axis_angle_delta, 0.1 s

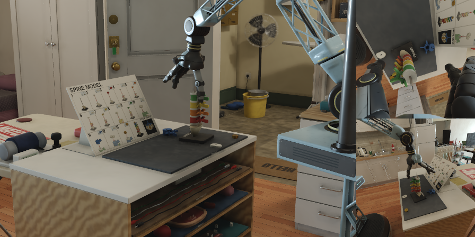R 782 93 231, 18 3 -98, 98 -3 18, 152, tips 0 -90 176, 30 122 160, 0 88 178, -30 125 157. Base. Camera -864 1511 638, 75 -62 -24, -64 -77 0

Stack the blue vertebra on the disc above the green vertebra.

position: 1.6 1.9 -1.6; rotation: 0.24 -0.27 -0.93 18.2; gripper: 13.7; thumb: 0.0 1.0 0.0; index: 0.0 0.3 -0.3; middle: 0.0 -1.0 0.0; ring: 0.0 0.0 0.0
base: 0.0 0.0 0.0
